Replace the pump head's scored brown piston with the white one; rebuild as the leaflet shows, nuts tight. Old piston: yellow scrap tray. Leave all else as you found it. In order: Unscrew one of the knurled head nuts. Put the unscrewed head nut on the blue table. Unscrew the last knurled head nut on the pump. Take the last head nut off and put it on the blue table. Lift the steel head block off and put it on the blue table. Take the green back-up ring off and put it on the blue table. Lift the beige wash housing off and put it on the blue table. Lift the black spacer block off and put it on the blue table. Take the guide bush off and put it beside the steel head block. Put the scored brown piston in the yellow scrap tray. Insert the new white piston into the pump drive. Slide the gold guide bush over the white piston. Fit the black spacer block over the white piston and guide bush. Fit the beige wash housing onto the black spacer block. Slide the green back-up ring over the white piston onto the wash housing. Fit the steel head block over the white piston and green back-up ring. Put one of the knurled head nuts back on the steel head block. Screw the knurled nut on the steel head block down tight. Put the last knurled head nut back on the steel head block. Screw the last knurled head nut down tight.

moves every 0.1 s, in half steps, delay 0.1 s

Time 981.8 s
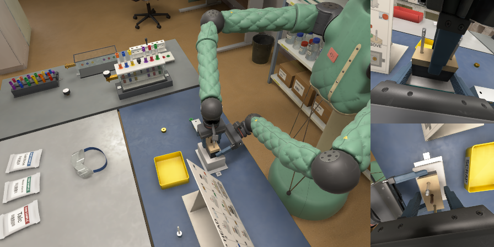C547 R517740440500600500406500467057e529656564 L517746441412536469467500594087e597663354

hold
R500498502500500500475
hold
hold
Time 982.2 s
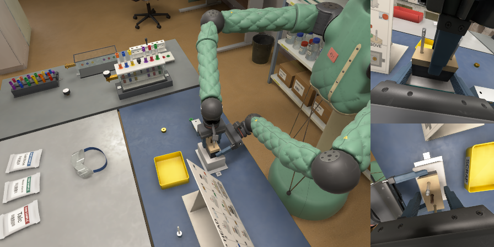C547 R517740440500600500406500467057e529656564 L517746441412536469467500594087e597663354

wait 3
R502494502
R502484502
R502472502
R502458502
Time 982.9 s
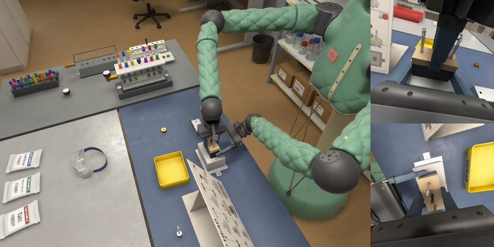C547 R517739440500600500406500467042e529656564 L517746441412536469467500594087e597663354

R502448504e500482496
R502438504e502474496
R500436502
R502448502
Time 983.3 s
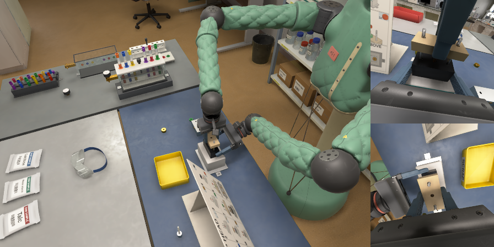C547 R517730440500600500406500467042e529650565 L517746441412536469467500594087e597662355

R500452502
R502476504
hold
hold
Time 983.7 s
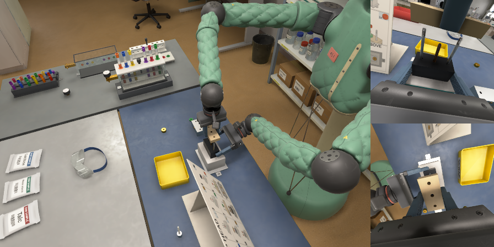C547 R517721440500600500406500467042e529647565 L517746441412536469467500594087e597663354

hold
hold
R481492514
R460488525
R433488539e500508520
